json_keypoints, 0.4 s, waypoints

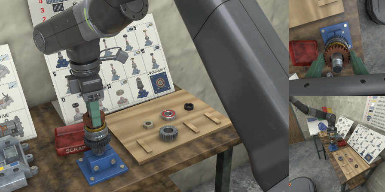R 678 86 169, -1 0 -100, -98 19 1, 53. Camera 4 316 614, 76 -42 -50, -52 -85 -6
{"arm": {"points": [678.7, 85.7, 289.2, 713.7, 78.5, 169.0, 642.0, 92.6, 169.5]}}

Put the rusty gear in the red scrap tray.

{"arm": {"points": [678.6, 86.7, 351.9, 709.4, 80.4, 231.8, 647.4, 92.5, 231.9]}}
